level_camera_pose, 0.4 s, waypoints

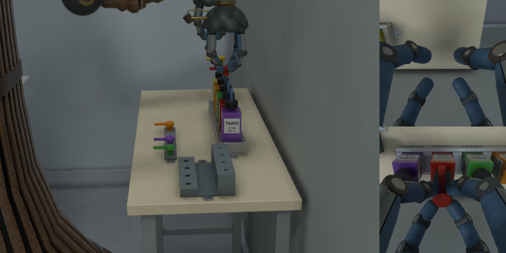R 100 418 1699, 0 100 0, 68 0 73, 22, tips 0 -20 178, 20 -1 178, 0 22 178, -22 0 177. L 72 409 2151, -1 100 0, -73 0 68, 50, tips 0 35 178, 35 0 178, 0 -35 178, -35 1 178. Base. Camera 656, 0 34 94, 100 1 0
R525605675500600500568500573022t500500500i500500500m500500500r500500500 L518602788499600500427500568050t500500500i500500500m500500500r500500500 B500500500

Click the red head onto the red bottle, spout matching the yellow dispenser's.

R527606674501600500568500573007t500521488i471500481m500469480r530501481 Li501500500
